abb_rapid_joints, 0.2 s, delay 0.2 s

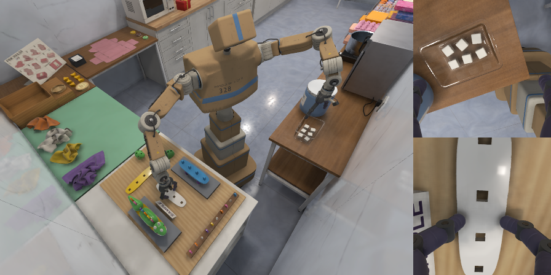R joints 89 64 -126 65 -54 14 -17, 342 -588 832, 0 0 -100, -39 92 0, 39, tips 0 -27 145, 0 28 146. L joints 122 38 -126 88 -75 25 -134, 431 358 1041, 0 0 -100, 0 -100 0, 126, tips 0 75 146, 0 -74 147. Torso joints 549. Base. Camera 871 -569 1915, -56 26 -79, 49 87 -7
T_ROB_R: MoveAbsJ [89.2,64.1,-126.4,65.4,-54.3,14.1,-17.1], vmax, fine, tool0;
T_ROB_R: g_MoveTo 39.3;
T_ROB_R: Set_thumb [0.0,-27.5,144.6];
T_ROB_R: Set_index [0.0,28.4,145.6];
T_ROB_L: MoveAbsJ [122.4,38.1,-126.4,88.3,-75.1,24.9,-134.4], vmax, fine, tool0;
T_ROB_L: g_MoveTo 126.1;
T_ROB_L: Set_thumb [0.0,74.6,146.0];
T_ROB_L: Set_index [0.0,-74.1,146.5];
Set_torso [549.3];
Set_base [0.0,0.0,0.0];

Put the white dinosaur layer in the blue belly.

T_ROB_R: MoveAbsJ [101.2,67.9,-124.1,73.8,-67.1,10.3,-16.5], vmax, fine, tool0;
T_ROB_R: g_MoveTo 24.6;
T_ROB_R: Set_thumb [0.0,-1.6,134.6];
T_ROB_R: Set_index [0.0,-8.9,129.7];
T_ROB_L: MoveAbsJ [122.4,38.2,-126.4,88.5,-75.1,24.8,-134.4], vmax, fine, tool0;
